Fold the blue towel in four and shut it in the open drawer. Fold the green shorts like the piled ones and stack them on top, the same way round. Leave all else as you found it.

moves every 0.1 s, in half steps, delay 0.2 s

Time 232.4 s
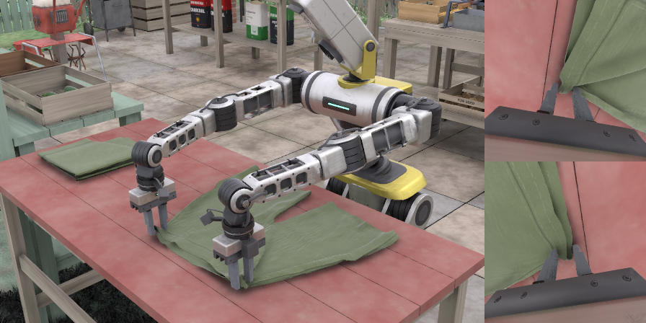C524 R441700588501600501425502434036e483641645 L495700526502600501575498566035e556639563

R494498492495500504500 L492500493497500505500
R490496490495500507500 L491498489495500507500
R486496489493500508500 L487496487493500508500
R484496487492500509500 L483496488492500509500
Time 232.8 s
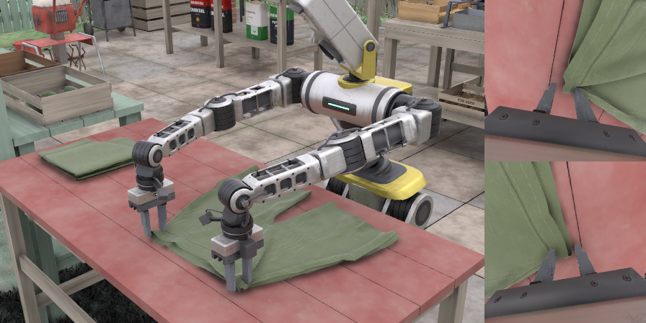C524 R439700587498600498425497434036e483641646 L493700524498600498575503566035e556639562

R484496487490500510500 L483494485490500510500
R484496487490500510500 L484494487490500510500
R486496489492500509500 L487496487492500509500
R490496490495500507500 L488498489493500508500
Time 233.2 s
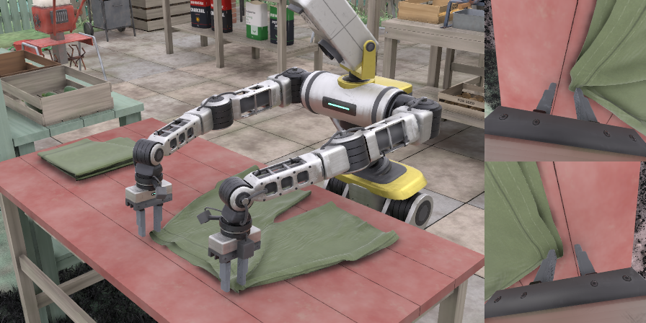C524 R435699584490599492425487435036e480641649 L490699522491599491575513565035e559637559

R493498495497500505500 L492498493
R497500497
hold
hold
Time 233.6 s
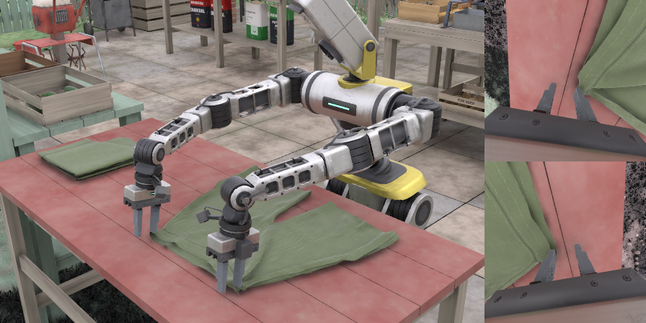C524 R433698583486598489426482435036e480641650 L488698520488599488574517565035e559637559

hold
hold
R501480502500502500500 L501482502500498503500
R503460503498506501500 L504462502500496503500
R504450505496508501500 L507452502500496503500
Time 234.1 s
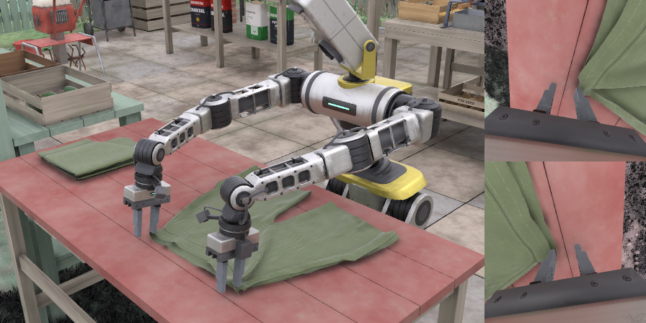C524 R434698583486598489426482435036e479640650 L488698520487599488574517565035e560635557

R504452505497506500500 L504454505501494504500e521464485
R505458506497508500500 L507458505501492504500e524462486
R507462505497510500503 L511462507500490503505
R509468508499516498500 L513466510501486502500
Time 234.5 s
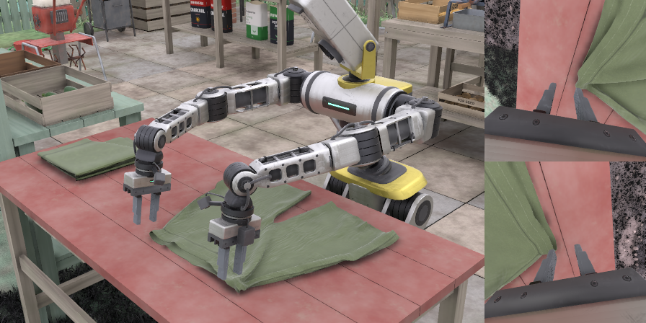C524 R434688584485598487423480440036e476636655 L489688521485598488571520568035e565628554

R511470507499520496506e496478508 L516470513503482500503
R513472507499520496500 L521472516506480501500
R518474509499520496500 L526472520506478501504
R520476509499522496500 L532472523504478499500
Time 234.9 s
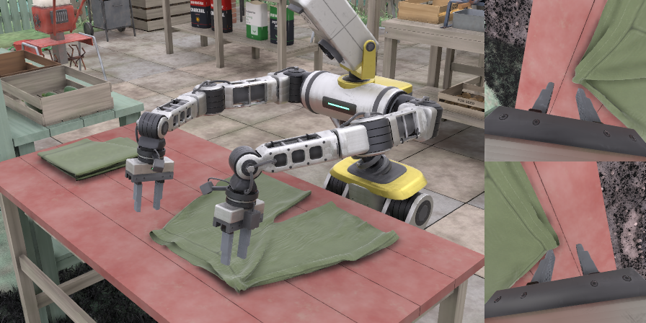C524 R436680585485598488415481451042e475631658 L492680524485598487562519576043e570622551

R519476511499524496505 L534472526504478499504
R520476509499524496500 L537474530507478499500
R523478510498524494503 L539476533507476499504e540472489
R526480510498524494500 L543478534506476501500e541468490
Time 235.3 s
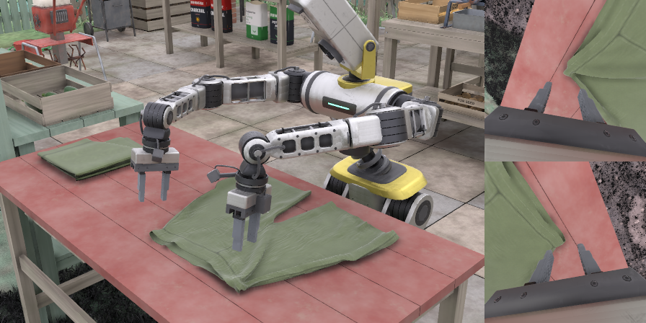C524 R441675587486598489407483466047e474629661 L499674529487598488548516586051e578616547

R527480511501524494503 L545478536506476501504e541472490
R526482510501524494500 L546480538507476499500e542476492
R526482510498526494500 L545482540506476498504
R525484508498526494500 L544484542506476498500
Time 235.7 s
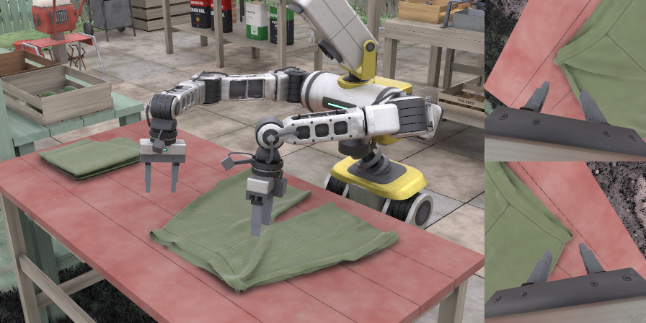C524 R446670589488599491402486484053e472627663 L509669537489599491531513594059e588609545

R525482508501524494504 L541484541507474499505
R525482508502524496500 L540486540506474501500
R523484510502526496500 L537486540504476499504
R523484510501526494500 L535488541503476497500e524480504
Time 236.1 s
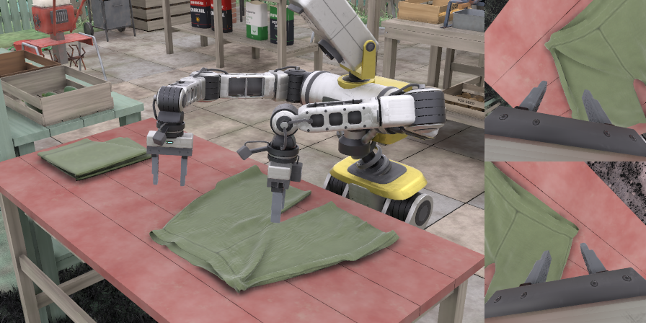C524 R452666591490599492401490504057e472625665 L519665546491599493512508599068e596606544

R522484508502526496500 L535488541503474497504e522478505
R523484507502524496500 L535488541504474499500e524482504
R523486507502524496503 L535488541504476499504
R522486508502524496500 L535490541503476497500
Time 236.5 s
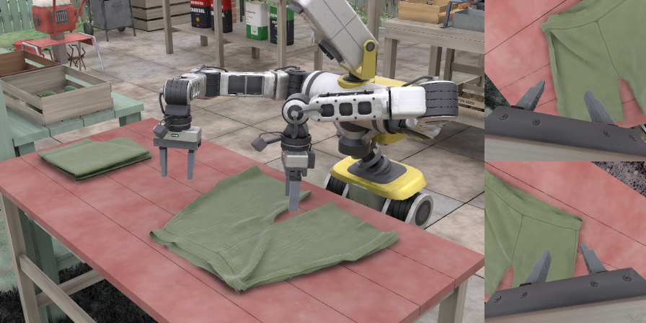C524 R457663593491599495403493524057e472624666 L527663555493600494493506600076e602602544

R523486507502524496503e503486503 L534490542503476497503
R523488507502524496500 L534490542504476499500
R522488505502524496500 L534492539504478499504
R521488506500522497500 L533492540503478497500e518482509
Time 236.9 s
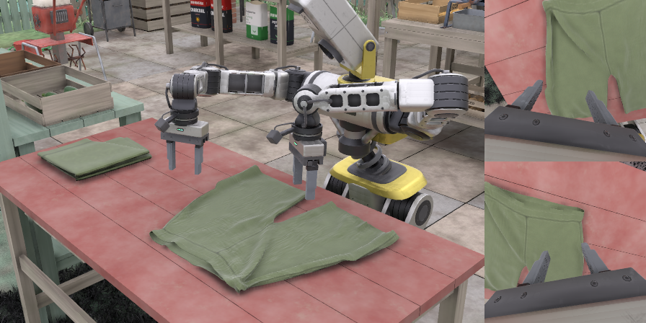C524 R462660595493600497409495541061e472621666 L535660564496600495475504597083e606599545

R521490506500522497500 L531492539503478497503
R521490506501522494500 L530494540503480497500
R521492504502520496503 L530496540504480499503
R519492505502518496500 L529496539504480499500
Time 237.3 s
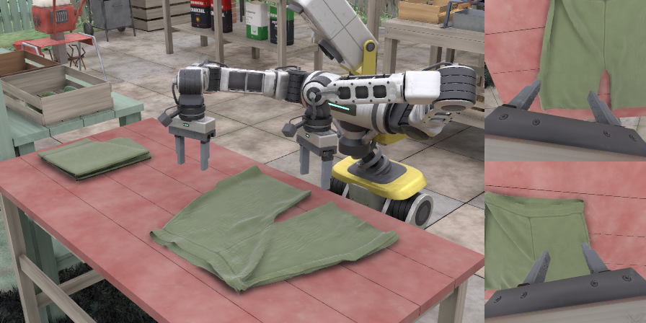C524 R467657596496600498418497557061e472620667 L542658573497600497459502591090e610596547

R519492505502518496500 L527496537503480497503
R517494505500518497500 L526496536502482499500
R518496503500518497500 L525498534503484500500e512484511
R518494503500518497500 L524498532504484499500
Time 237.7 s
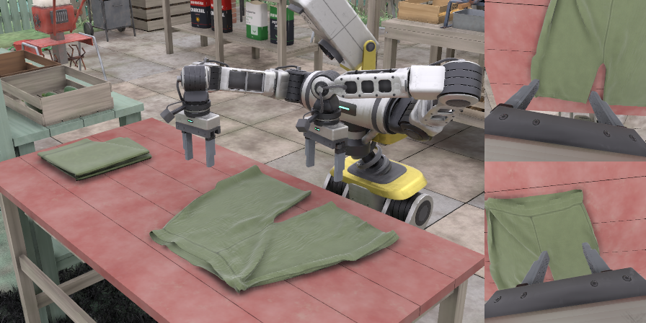C524 R471656597498600500427499568064e472620667 L548658581499600498445501584096e612594548

R514496502500514497500 L521500529503486497500
R507498502502508499500 L511500517502492499500
L502500506500498500503
L500500500500500500500
